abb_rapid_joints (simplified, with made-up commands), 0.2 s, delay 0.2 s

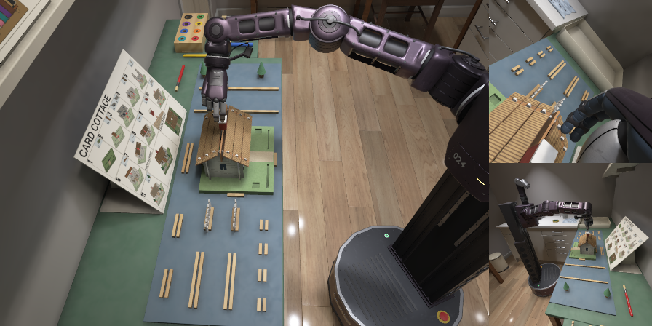R joints 111 49 -139 35 163 -80 -96, 556 -419 223, 10 -3 -99, 40 92 2, 35, tips 13 15 105, 20 63 106, 5 63 106, -8 34 55, -18 33 50. Torso joints 694. Base. Camera 709 241 877, -18 -58 -80, -93 36 -5
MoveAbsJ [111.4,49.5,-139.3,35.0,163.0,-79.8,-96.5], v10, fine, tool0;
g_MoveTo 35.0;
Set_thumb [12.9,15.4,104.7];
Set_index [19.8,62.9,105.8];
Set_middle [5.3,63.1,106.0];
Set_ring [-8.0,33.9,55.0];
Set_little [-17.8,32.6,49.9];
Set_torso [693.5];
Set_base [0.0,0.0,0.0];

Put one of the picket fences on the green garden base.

MoveAbsJ [118.8,58.2,-134.5,53.5,149.4,-64.3,-75.5], v400, fine, tool0;
g_MoveTo 12.2;
Set_thumb [12.9,25.7,104.7];
Set_index [19.7,52.4,105.7];
Set_middle [5.2,53.1,105.9];
Set_ring [-8.0,34.1,55.1];
Set_little [-17.8,32.7,50.9];
Set_base [0.0,0.1,0.0];
